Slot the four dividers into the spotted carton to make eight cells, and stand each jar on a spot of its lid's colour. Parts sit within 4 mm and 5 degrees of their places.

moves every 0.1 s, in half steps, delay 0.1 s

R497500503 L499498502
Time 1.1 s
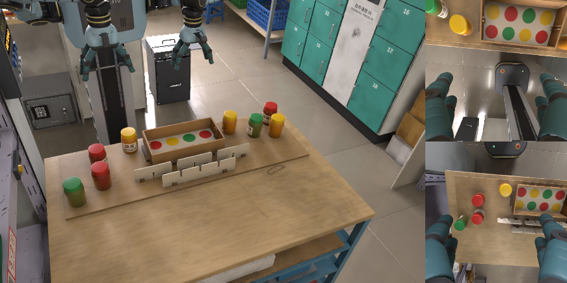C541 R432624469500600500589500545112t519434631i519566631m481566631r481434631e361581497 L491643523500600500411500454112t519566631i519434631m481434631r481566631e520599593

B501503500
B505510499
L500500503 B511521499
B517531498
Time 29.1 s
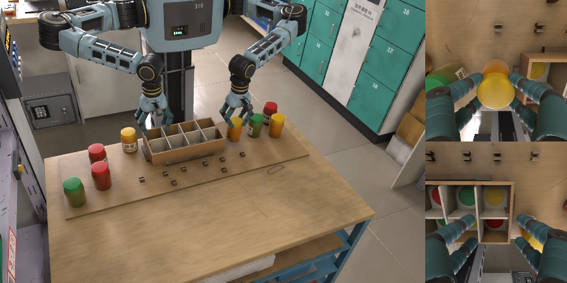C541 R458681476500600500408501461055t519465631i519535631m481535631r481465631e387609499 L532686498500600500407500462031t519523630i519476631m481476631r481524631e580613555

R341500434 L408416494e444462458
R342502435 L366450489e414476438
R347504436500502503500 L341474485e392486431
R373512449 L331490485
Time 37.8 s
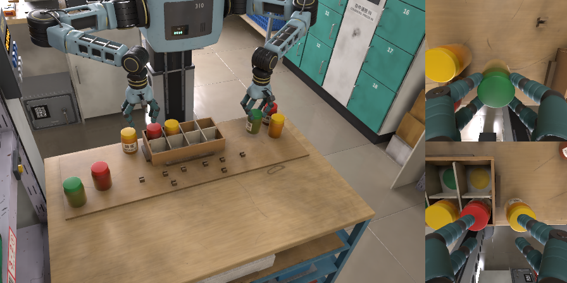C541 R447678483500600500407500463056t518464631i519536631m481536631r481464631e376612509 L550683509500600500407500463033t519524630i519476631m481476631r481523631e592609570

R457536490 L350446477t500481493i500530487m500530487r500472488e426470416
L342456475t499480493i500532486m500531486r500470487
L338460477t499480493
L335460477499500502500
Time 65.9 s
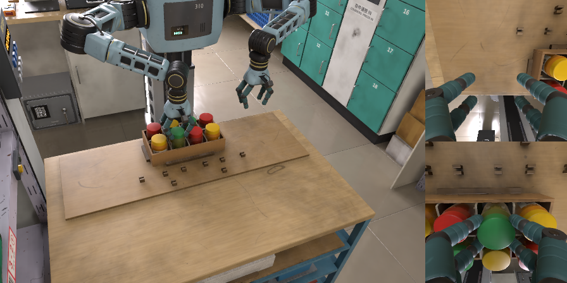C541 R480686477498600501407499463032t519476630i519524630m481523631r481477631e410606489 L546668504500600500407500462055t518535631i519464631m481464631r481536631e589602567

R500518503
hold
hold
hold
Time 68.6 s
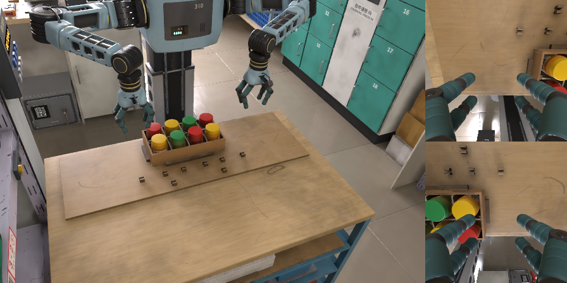C541 R448669465500600500407500463055t519465631i519535631m481536631r481464631e382607504 L546668504500600500407500462055t518535631i519464631m481464631r481536631e589602567

hold
hold
hold
hold
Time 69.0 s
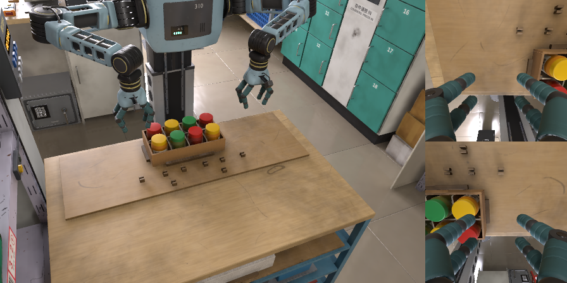C541 R448669465500600500407500463055t519465631i519535631m481536631r481464631e382607504 L546668504500600500407500462055t518535631i519464631m481464631r481536631e589602567

done
